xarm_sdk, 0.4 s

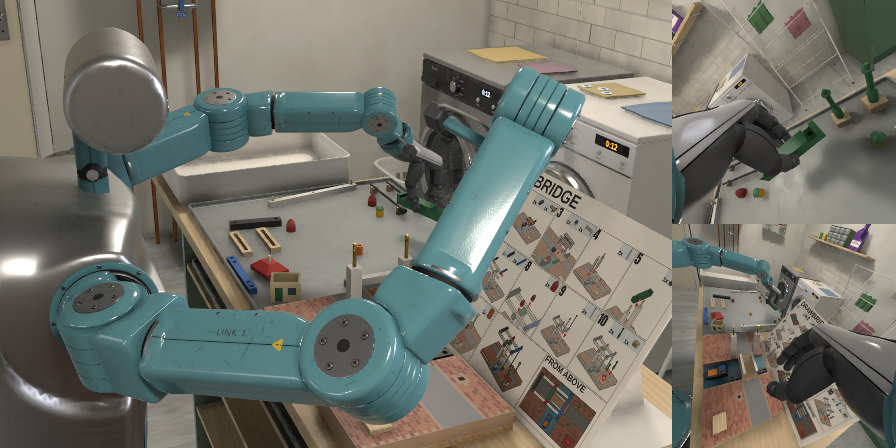R 506 -276 292, -27 27 -93, 71 71 0, 30, tips 15 24 124, 21 69 125, 4 69 125. L 758 287 80, 1 0 -100, -96 -28 -1, 17, tips 15 -30 124, 21 -61 126, 4 -62 125. Base. Camera 41 -1038 673, 35 85 -39, 93 -37 1
right.set_servo_cartesian([506.3, -276.3, 292.3, -179.9, -22.2, 134.9])
right.set_gripper_position(263)
right.move_thumb(14.9, 24.3, 124.0)
right.move_index(20.7, 69.1, 125.0)
right.move_middle(4.3, 68.8, 124.9)
left.set_servo_cartesian([757.8, 287.0, 80.4, -179.7, -0.2, -73.8])
left.set_gripper_position(149)
left.move_thumb(15.0, -29.9, 124.2)
left.move_index(20.5, -61.4, 125.7)
left.move_middle(3.6, -62.0, 125.1)
base.move(0.0, 0.0, 0.0)

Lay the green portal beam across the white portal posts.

right.set_servo_cartesian([506.5, -276.2, 292.3, -179.9, -22.1, 134.9])
right.set_gripper_position(261)
right.move_thumb(14.8, 24.1, 124.0)
right.move_index(21.1, 69.4, 124.8)
left.set_servo_cartesian([718.3, 233.3, 107.7, -179.8, -0.5, -91.2])
left.set_gripper_position(21)
left.move_thumb(17.0, -48.1, 118.4)
left.move_index(20.0, -48.5, 121.5)
left.move_middle(4.0, -57.0, 123.1)
base.move(0.0, 0.2, 0.0)
